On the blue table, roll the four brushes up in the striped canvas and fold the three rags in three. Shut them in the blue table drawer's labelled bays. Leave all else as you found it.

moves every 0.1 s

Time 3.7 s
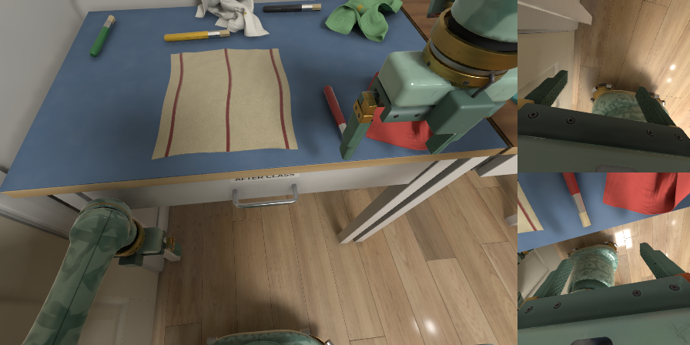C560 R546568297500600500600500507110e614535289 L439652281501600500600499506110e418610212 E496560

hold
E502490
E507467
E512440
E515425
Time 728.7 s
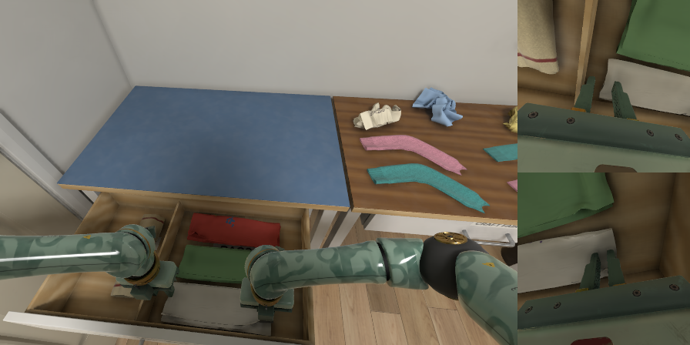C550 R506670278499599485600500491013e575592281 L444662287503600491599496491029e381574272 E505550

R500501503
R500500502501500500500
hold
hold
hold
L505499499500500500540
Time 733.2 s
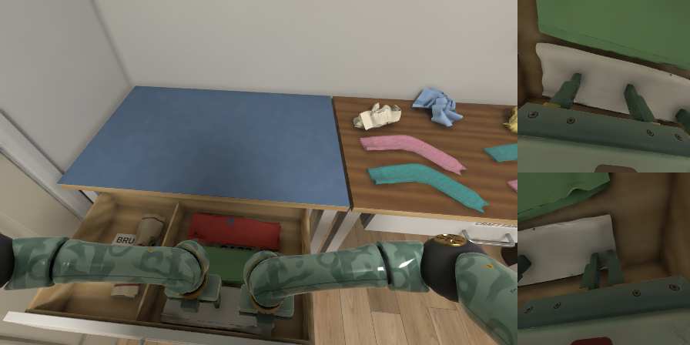C550 R506670273499599483600499490013e575593280 L467670283499600492600500490071e400589280 E505550

R500500496502500500500
R500500497
R500500498
hold
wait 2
R500501500
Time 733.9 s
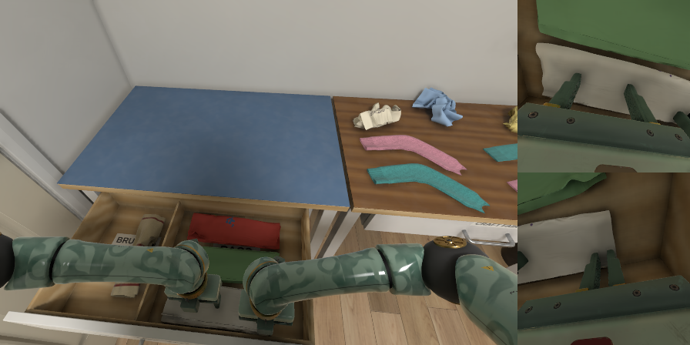C550 R506670272499599486600500490013e575593280 L467670283499600492600500490071e400589280 E505550

hold
R500501500
R500501500
R500502499
R500502499
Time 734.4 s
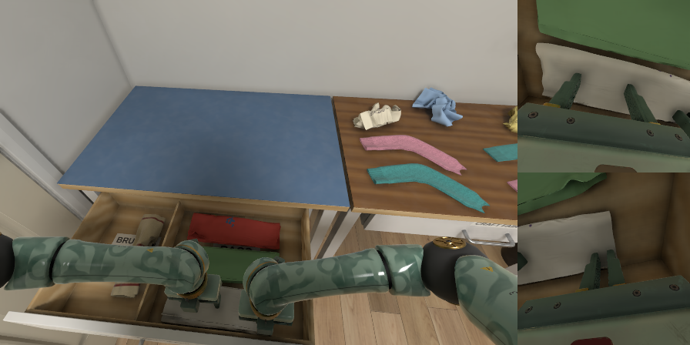C550 R506670272499599486600500490013e575594279 L467670283499600492600500490071e400589280 E505550

hold
hold
hold
hold
R500501500
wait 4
R500496500 L500496500
R500491500 L500490500
R500484501 L500482500499500500500
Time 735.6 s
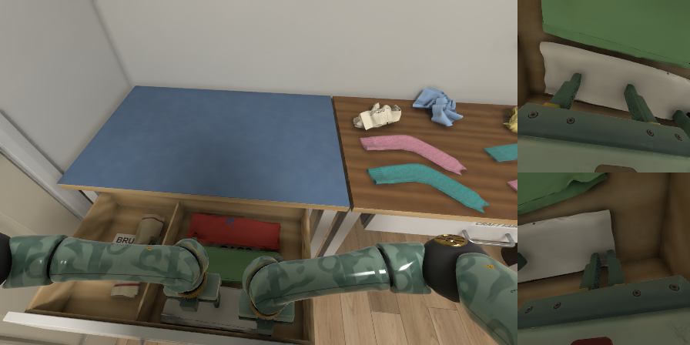C550 R506668272499599486600500490013e575593280 L467667283499600491600500491071e399588280 E505550

R500478502501499500500 L499477500
R501476504 L498475502499501500500
R501477505 L497475503
R501477508501500500500 L496476504
R501478510503500500500 L494477505501500500500
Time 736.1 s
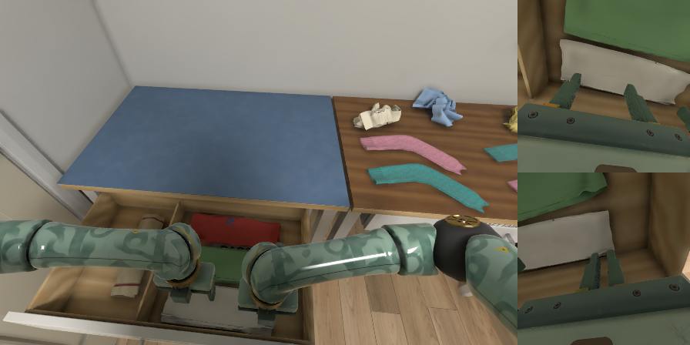C550 R506655275499599488600500491013e577587285 L465654285499600491599500490071e396582283 E505550

R501478511503500500500 L492478506
R500478511503500499500 L491478507502500500500
R500478512503500499500 L491478507502500500500
R500478512503500500500 L491478507502500500500
R501482510502500500500 L494483505
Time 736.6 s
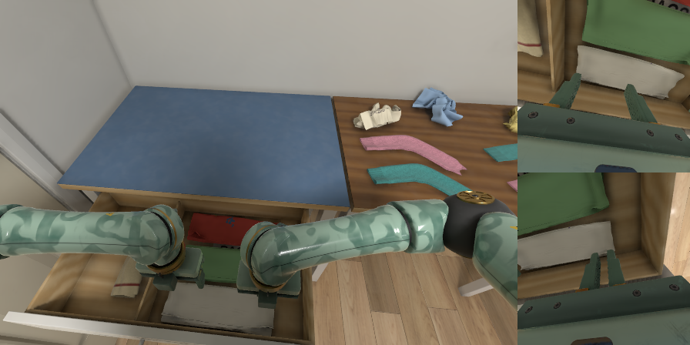C550 R506644282499600494600501491013e578578290 L460643288500600494599500490071e390574283 E505550

R501488506502500499500 L495488503501500500500
R500494503 L497493502
R500498501500500500500
R500499500
hold
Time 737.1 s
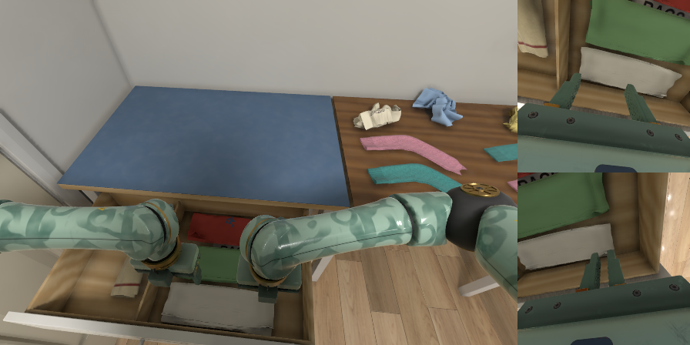C550 R506641283499600495600500491013e578576292 L459640289500600495599500490071e388572283 E505550

hold
hold
R501505503
R502511508501500499500
R503517512502500499500
R504521515502500499500
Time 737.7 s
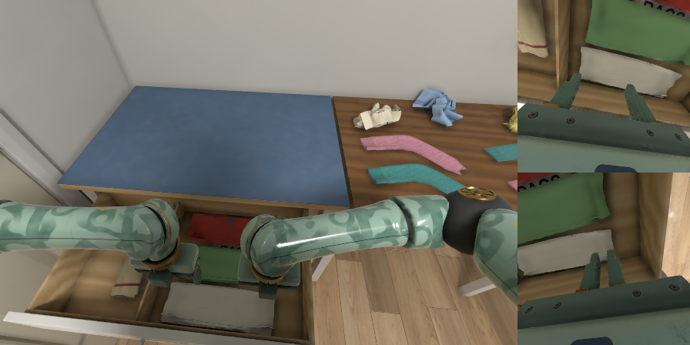C550 R507646286500600496600499491013e578578291 L459640289500600495599500490071e388572283 E505550

R505523517502500499500
R504523517502500499500
R503524515502500499500
R503525512502500499500
R502526507502500499500
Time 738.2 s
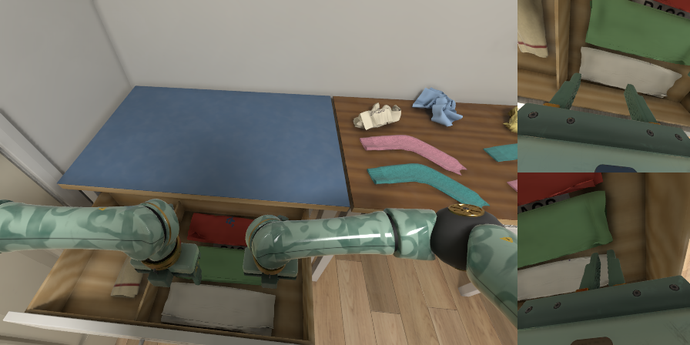C550 R509659294503600499600497491013e576584287 L459640289500600495599500490071e388572283 E505550

R501526503
R501522501
R501516500
R500508499
hold
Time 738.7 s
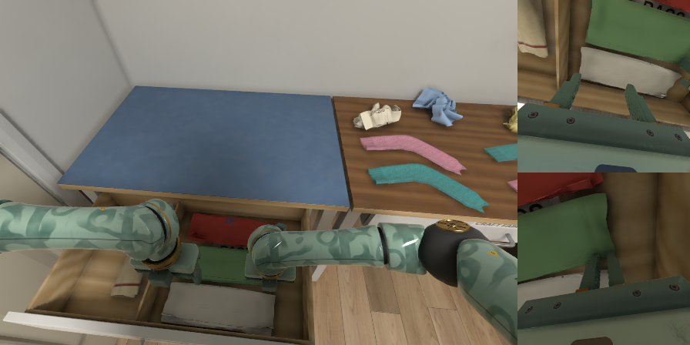C550 R510669295504600500600496491013e574589284 L459640289500600495599500490071e388572283 E505550

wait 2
R500500500
R500501500
R500502500
hold
R500501499
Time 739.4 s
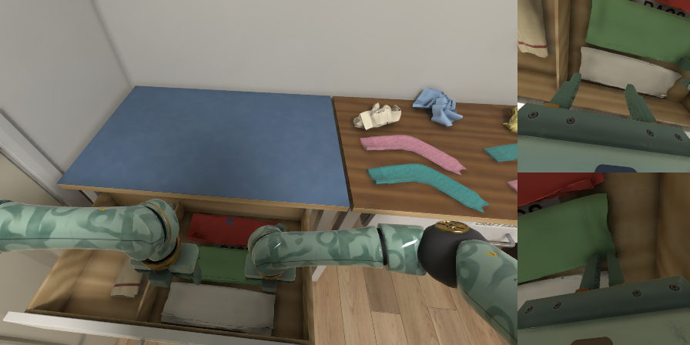C550 R510670295504600500600496491013e574589284 L459640289500600495599500490071e388572283 E505550

R500502499
hold
R500501500
R500501500
R500502500
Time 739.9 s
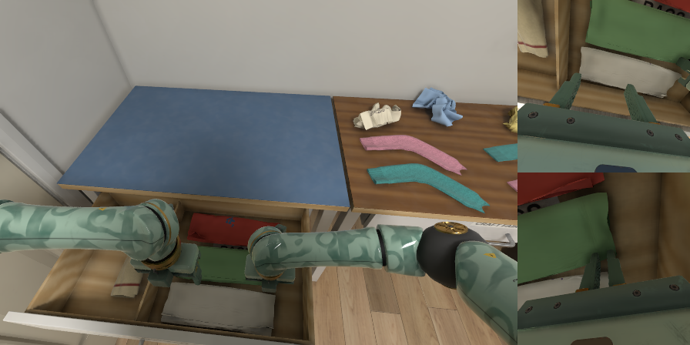C550 R510671295504600500600496491013e574589283 L459640289500600495599500490071e388572283 E505550

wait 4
R501502500
hold
hold
R500494500
R501487500
R501479500
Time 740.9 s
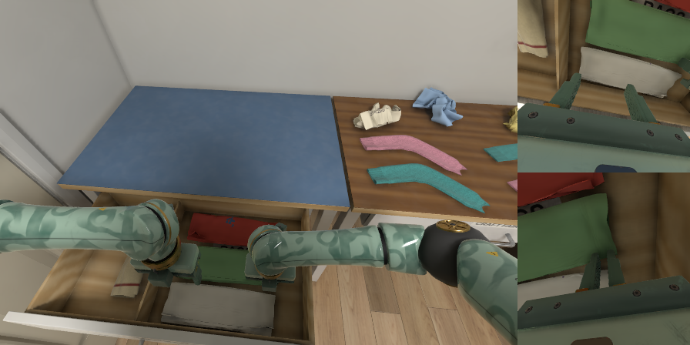C550 R510668295503600500600497491013e575588284 L459640289500600495599500490071e388572283 E505550

R501473500
R502470501
R504470504501500500500
R505471508503500501500
R507472511504500501500
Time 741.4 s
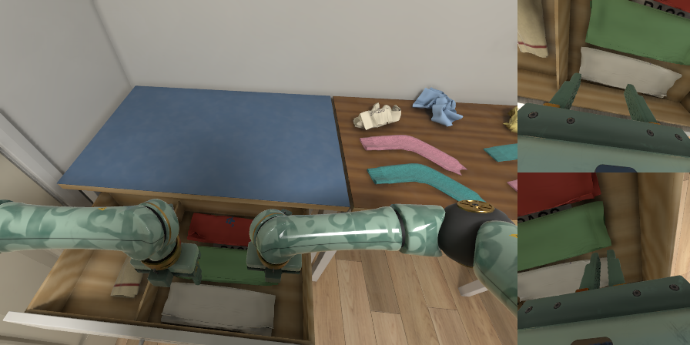C550 R511653297502600502600498491013e579580288 L459640289500600495599500490071e388572283 E505550

R509473512505500501500
R509474512505500501500
R507479510504500501500
R505485507503500500500
R502492504
